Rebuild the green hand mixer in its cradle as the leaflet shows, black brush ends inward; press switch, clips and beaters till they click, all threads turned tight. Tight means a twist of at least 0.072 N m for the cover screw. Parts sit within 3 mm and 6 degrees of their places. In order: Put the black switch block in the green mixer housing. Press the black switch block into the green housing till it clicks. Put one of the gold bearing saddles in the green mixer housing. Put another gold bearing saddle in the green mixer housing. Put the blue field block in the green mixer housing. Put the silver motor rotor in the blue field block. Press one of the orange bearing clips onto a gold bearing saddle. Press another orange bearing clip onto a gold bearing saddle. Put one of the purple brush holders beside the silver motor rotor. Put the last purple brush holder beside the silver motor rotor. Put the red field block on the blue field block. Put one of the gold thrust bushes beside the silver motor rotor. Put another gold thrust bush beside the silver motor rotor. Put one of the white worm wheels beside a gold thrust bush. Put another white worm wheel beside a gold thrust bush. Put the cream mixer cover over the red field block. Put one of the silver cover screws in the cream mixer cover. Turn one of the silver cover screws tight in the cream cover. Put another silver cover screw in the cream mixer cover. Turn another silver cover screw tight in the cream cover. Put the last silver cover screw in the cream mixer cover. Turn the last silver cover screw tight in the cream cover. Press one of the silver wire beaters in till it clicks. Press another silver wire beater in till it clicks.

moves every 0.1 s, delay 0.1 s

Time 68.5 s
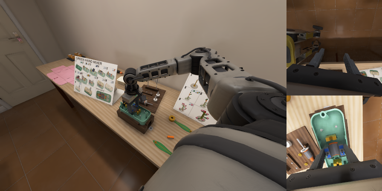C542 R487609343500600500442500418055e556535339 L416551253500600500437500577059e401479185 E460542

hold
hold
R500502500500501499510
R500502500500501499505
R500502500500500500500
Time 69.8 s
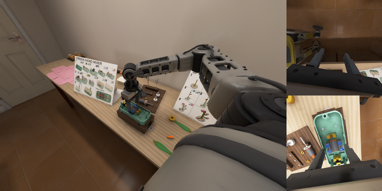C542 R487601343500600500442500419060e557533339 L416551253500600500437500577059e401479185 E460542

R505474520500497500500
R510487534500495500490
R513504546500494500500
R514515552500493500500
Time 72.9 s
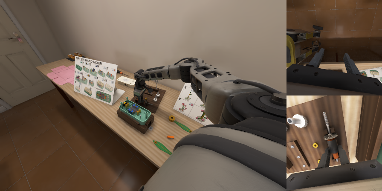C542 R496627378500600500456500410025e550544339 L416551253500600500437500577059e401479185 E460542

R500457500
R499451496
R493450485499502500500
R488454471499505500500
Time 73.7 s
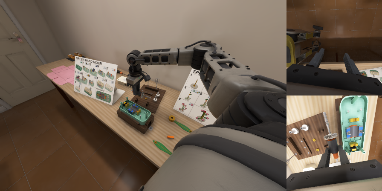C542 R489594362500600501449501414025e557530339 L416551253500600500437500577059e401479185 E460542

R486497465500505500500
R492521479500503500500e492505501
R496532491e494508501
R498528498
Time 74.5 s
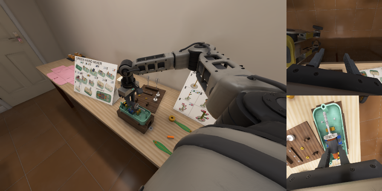C542 R483600346500600500442500418025e553531340 L416551253500600500437500577059e401479185 E460542

R500504500500501500500
R499509500
R499512500
R500511500
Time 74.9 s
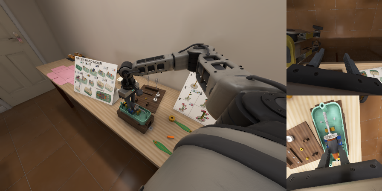C542 R483603346500600500441500419025e553532340 L416551253500600500437500577059e401479185 E460542

R500512500
R500512500
R500507500
hold
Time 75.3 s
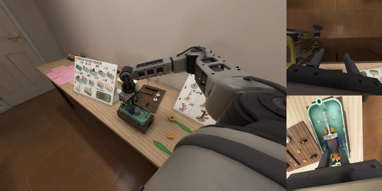C542 R482608346500600500441500419025e552534340 L416551253500600500437500577059e401479185 E460542

hold
R501501500500500500510
R501501500500500500508
hold
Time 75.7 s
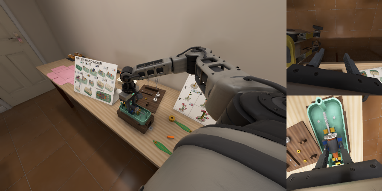C542 R483608346499600500441500419034e552535340 L416551253500600500437500577059e401479185 E460542

hold
R500495499
R500483499
R500471500
R500465500
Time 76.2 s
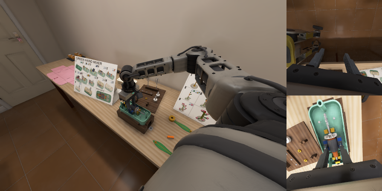C542 R483605346500600500441500419033e553534340 L416551253500600500437500577059e401479185 E460542

R503465492500505499500
R509469478499514499500
R515477465499523500521
R518487456500528500500e517492496
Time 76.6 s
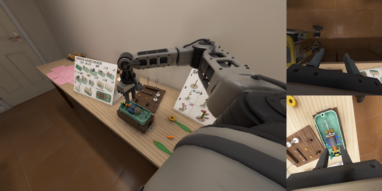C542 R484590342500600500434500425033e556528339 L416551253500600500437500577059e402479185 E460542

R517494457500527500500
R514497466500522500500
R509498478499515500500
R504499491
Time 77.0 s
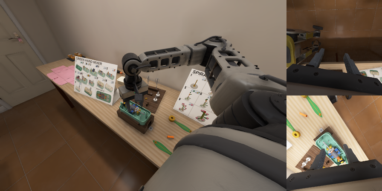C542 R491587325500600501411500454054e562527338 L416552253500600500437500577059e401479185 E460542

R501500498
hold
hold
B500500497
B500500487
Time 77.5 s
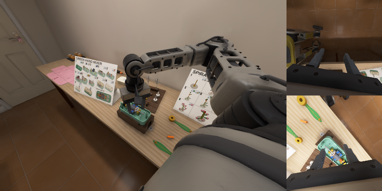C542 R492586322500600500409500459054e563527338 L416552253500600500437500577059e401479185 E460542

B500500472
L501500501 B500500458
B500500446
R501500500 B500500437
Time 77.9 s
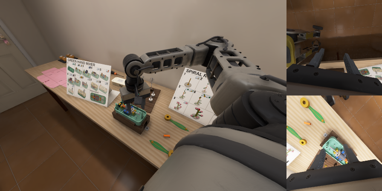C542 R492586322500600500409500459054e563527338 L416552253500600500437500577059e401479185 E460542

R501500500500501500500 B500500430
L500500501 B500500427
B500500427
B500500430
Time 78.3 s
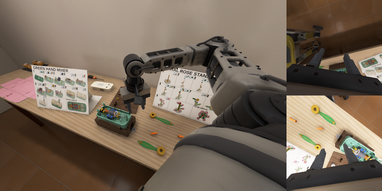C542 R493586322500600500408500460054e563527338 L416552254500600500437500577059e401479185 E460542

B500500436
B500500445
L500500499 B500500457
B500500470
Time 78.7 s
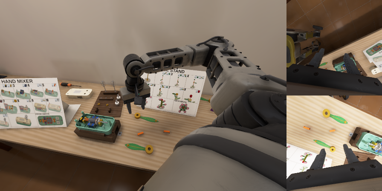C542 R493586322500600500408500460054e563527338 L416552254500600500437500577059e401479185 E460542

R499500500 B500500485
L499500499
hold
hold
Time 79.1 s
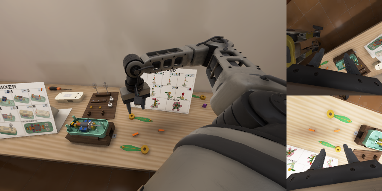C542 R492586323500600500408500460054e563527338 L416552253500600500437500577059e401479185 E460542

R500500500500499500500
hold
hold
R499514497
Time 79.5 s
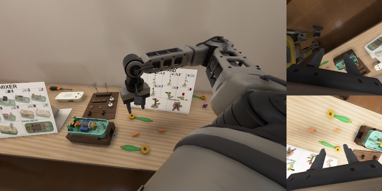C542 R492586323500600500409500459054e563527338 L416552253500600500437500577059e401479185 E460542

R497530493
R496544489
R495552487
R495556487
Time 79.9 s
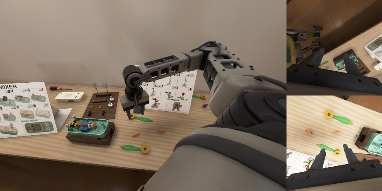C542 R491598320500600500409500459054e560531338 L416552253500600500437500577059e401479185 E460542

R496554488e483522501
R498545492
R499532497
R500517500
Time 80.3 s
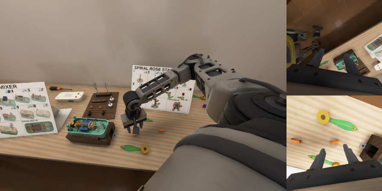C542 R490620315500600500409500459054e553541339 L416552253500600500437500577059e401479185 E460542

R500505500
hold
R500500500
R500502501
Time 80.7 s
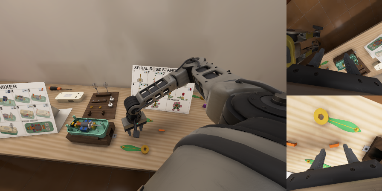C542 R490625315500600500409500459054e553543339 L416552253500600500437500577059e401479185 E460542

R499510501
R499518501
R499520501
R500518500
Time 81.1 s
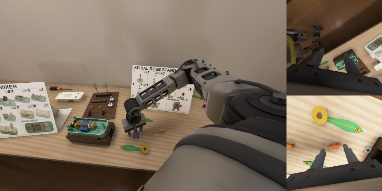C542 R489629315500600500409500459054e552545338 L416552253500600500437500577059e401479185 E460542

R500510500
hold
hold
R500500500500501500460
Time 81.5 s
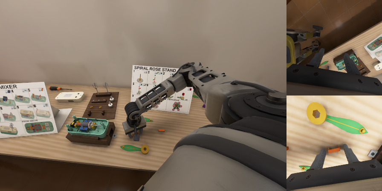C542 R489634315500600500409500459054e551548338 L416552253500600500437500577059e401479185 E460542

R500500500500501500460
R500500500500500500460
R500500500500500500490
R500500500500500500490
R500500500500500500490
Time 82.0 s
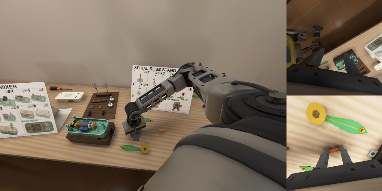C542 R489634315500600500408500460033e551548338 L416552253500600500437500577059e401479185 E460542

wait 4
R500487500
R500473500
R500462500e504480503
R499456500
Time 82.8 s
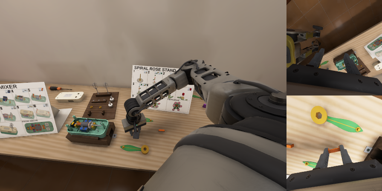C542 R489626315500600500408500460033e552545338 L416552253500600500437500577059e401479185 E460542

R496449500500498499500
R491447501500496499500
R475455501500490500500
R460467501500484500500
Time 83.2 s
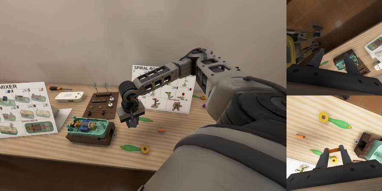C542 R486604316500600500410500456033e553536340 L416552253500600500437500577059e401479185 E460542

R449479501500480499500
R444487502500478500500e445492498
R443491502500477501500
R443492502500477501500
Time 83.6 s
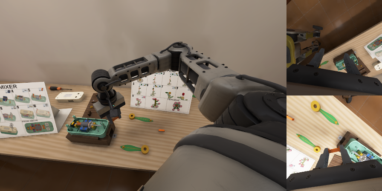C542 R464596316501600500428500431033e534531340 L416552253500600500437500577059e402479185 E460542

R443491502500477501500
R443491502500477501500
R443491502501477501500
R443492502501477501500
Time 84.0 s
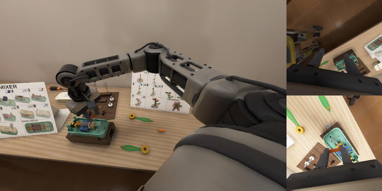C542 R440592317501600499456500410033e512530335 L416552253500600500437500577059e401479185 E460542

R444493503501477501500
R448495503500479501500
R463511502500485501500
R480530502501492501500
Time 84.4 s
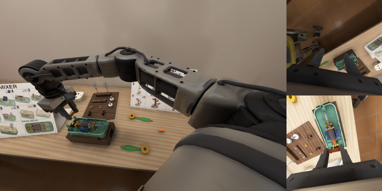C542 R417589317500600499486499401033e491530321 L416552253500600500437500577059e402479185 E460542

R493536503
R499530502
R500518501
hold
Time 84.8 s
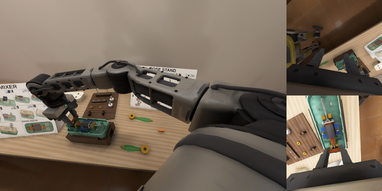C542 R414603318500600500491500400033e485537315 L416552253500600500437500577059e401479185 E460542

R500501500
hold
hold
R500503501
R500508501
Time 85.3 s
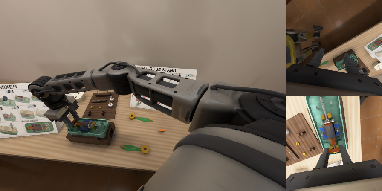C542 R414603318500600500490500400033e485538315 L416552253500600500437500577059e401479185 E460542

R500510500
R500510500
R500509500
R500508500
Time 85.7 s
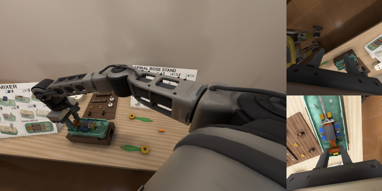C542 R414607318500600500490500400033e485540314 L416552253500600500437500577059e401479185 E460542

R500507500
R500508500
hold
R500508500
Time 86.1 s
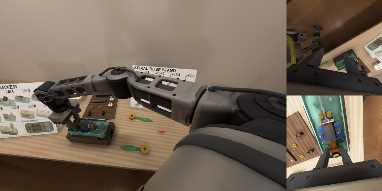C542 R414609318500600500490500400033e484541313 L416552253500600500437500577059e401479185 E460542

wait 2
R500504500
R500501500500500500510
R500500500500500500507
hold
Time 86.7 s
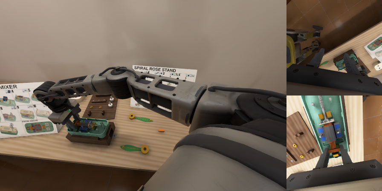C542 R414609318500600500490500400038e485541313 L416552253500600500437500577059e401479185 E460542

hold
R500497500
R500486500
R500473500
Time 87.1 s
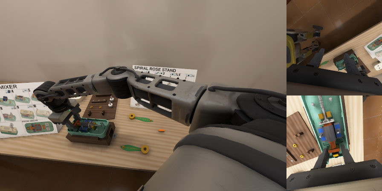C542 R414608318500600500490500400040e485541313 L416552253500600500437500577059e401479185 E460542

R500462501
R504460501500498499500
R521474501500491499500
R539490503500484500514
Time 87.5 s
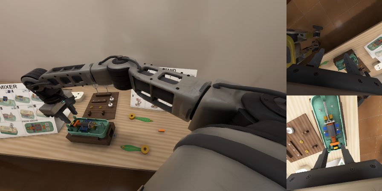C542 R414594318500600500491500400040e486533316 L416552253500600500437500577059e401479185 E460542

R552503505500480500500
R558510505499477500500
R561514504499476499500
R562514505500476499500
